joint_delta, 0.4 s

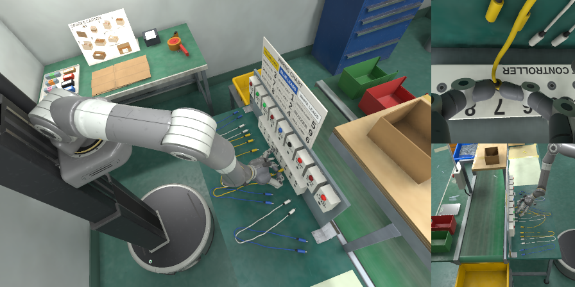R joints 48 81 15 98 -18 -48 -88, 647 -266 840, 77 -6 -63, 14 99 7, 4, tips 0 -22 160, 30 96 176, 0 6 160, -30 94 176. Torso joints 984. Base. Camera 286 -576 1781, 17 53 -83, 87 -48 -13

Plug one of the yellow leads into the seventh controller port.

R526525518495496438499496t500512493i500500500m500485490r500500500 T494 B500500500
